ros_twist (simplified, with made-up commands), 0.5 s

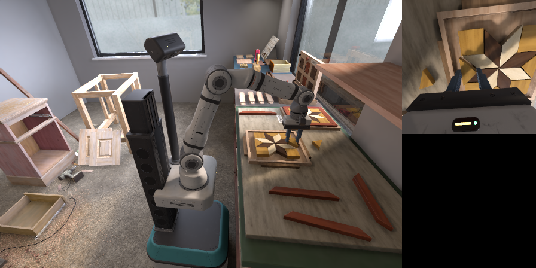R 546 96 78, 1 -1 -100, -100 -1 -1, 36. Base. Camera 247 -730 630, -15 83 -54, 99 14 -5

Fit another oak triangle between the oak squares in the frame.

twist: {linear: {x: -0.004, y: 0.004, z: -0.023}, angular: {x: 0.00, y: 0.00, z: 0.00}}
gripper: {position: 0.001}
cmd_vel: {linear: {x: 0.000, y: 0.000}, angular: {z: 0.000}}
